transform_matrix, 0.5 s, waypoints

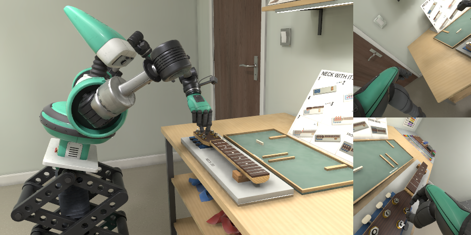R 472 -173 83, 0 0 -100, 10 -99 0, 10, tips 13 29 124, 15 63 125, 7 45 63, -10 43 56, -22 41 51. L 403 230 224, 0 0 -100, -100 0 0, 96, tips 15 12 123, 21 -106 124, 4 -106 125, -13 -107 122, -28 -104 102. Base. Camera 88 -1277 432, 24 94 -25, 97 -26 -5
right matrix: 0.995 0.102 0.003 0.472 0.102 -0.995 -0.003 -0.173 0.003 0.004 -1.000 0.083; gripper: 0.010; thumb: 0.013 0.029 0.124; index: 0.015 0.063 0.125; middle: 0.007 0.045 0.063; ring: -0.010 0.043 0.056; little: -0.022 0.041 0.051
left matrix: 0.002 -1.000 0.001 0.403 -1.000 -0.002 0.003 0.230 -0.003 -0.001 -1.000 0.224; gripper: 0.096; thumb: 0.015 0.012 0.123; index: 0.021 -0.106 0.124; middle: 0.004 -0.106 0.125; ring: -0.013 -0.107 0.122; little: -0.028 -0.104 0.102
base: 0.000 0.000 0.000

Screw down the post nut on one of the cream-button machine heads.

right matrix: 0.622 0.783 0.001 0.481 0.783 -0.622 -0.001 -0.172 0.000 0.002 -1.000 0.086; gripper: 0.012; thumb: 0.015 0.028 0.124; index: 0.015 0.065 0.125; middle: 0.007 0.044 0.073; ring: -0.010 0.041 0.064; little: -0.021 0.039 0.057
left matrix: 0.002 -1.000 0.000 0.403 -1.000 -0.002 0.003 0.230 -0.003 0.000 -1.000 0.224
